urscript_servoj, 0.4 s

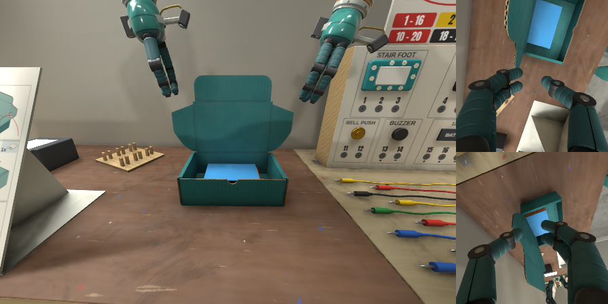R joints 88 47 -54 59 99 -95 -129, 585 -174 1061, -1 33 -95, -95 29 11, 27, tips 0 -23 145, 12 22 146, -12 22 146. L joints 109 45 -92 59 -60 81 -135, 591 132 1072, 3 -19 -98, -98 -19 0, 28, tips 0 23 145, 12 -22 147, -12 -22 147. Torso joints 486. Base. Head 0 22. Camera 201 0 1080, 93 0 -37, 0 -100 0
servoj([1.5441, 0.8221, -0.9446, 1.0371, 1.7250, -1.6615, -2.2579]) # right
rq_move(200) # right
set_thumb([0.000, -0.023, 0.145]) # right
set_index([0.012, 0.022, 0.146]) # right
set_middle([-0.012, 0.022, 0.146]) # right
servoj([1.9047, 0.7786, -1.6086, 1.0236, -1.0553, 1.4170, -2.3602]) # left
rq_move(198) # left
set_thumb([0.000, 0.023, 0.145]) # left
set_index([0.012, -0.022, 0.147]) # left
set_middle([-0.012, -0.022, 0.147]) # left
set_torso([0.486])
set_base([0.000, 0.000, 0.0000])
set_head([0.0014, 0.3835])

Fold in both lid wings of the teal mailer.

servoj([1.6063, 0.6514, -0.9460, 0.6818, 1.6820, -1.6521, -2.7315]) # right
rq_move(199) # right
set_index([0.012, 0.021, 0.146]) # right
servoj([1.8472, 0.6628, -1.5845, 0.7623, -1.0554, 1.4606, -2.5863]) # left
set_middle([-0.012, -0.023, 0.146]) # left
set_base([0.000, 0.000, -0.0001])
